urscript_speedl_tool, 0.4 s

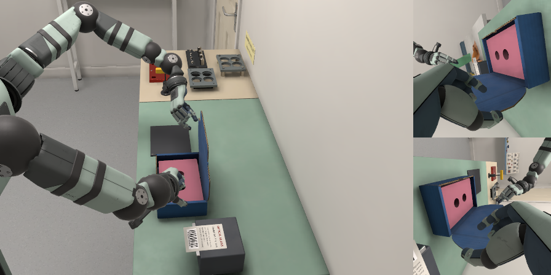R -40 706 678, 50 83 25, -31 -10 94, 22, tips 13 15 104, 13 63 105, 6 37 63, -9 34 55. L -25 724 1007, 66 70 -28, 38 0 92, 22, tips 13 -15 104, 13 -64 106, 6 -36 62, -8 -34 55. Base. Camera 878, 2 61 79, 100 -3 0

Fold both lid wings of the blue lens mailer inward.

speedl(in_tool([-0.086, 0.061, 0.110, -0.24, -0.38, -0.60]), a=5) # right
rq_move(185) # right
set_thumb([0.000, 0.000, 0.000]) # right
set_index([0.000, 0.000, 0.000]) # right
set_middle([0.000, 0.000, 0.000]) # right
set_ring([0.000, 0.000, 0.000]) # right
speedl(in_tool([0.000, 0.000, 0.001, 0.00, 0.00, 0.00]), a=5) # left
rq_move(184) # left
set_thumb([0.000, 0.000, 0.000]) # left
set_index([0.000, 0.000, 0.000]) # left
set_middle([0.000, 0.000, 0.000]) # left
set_ring([0.000, 0.000, 0.000]) # left
set_base([0.000, 0.000, 0.000])
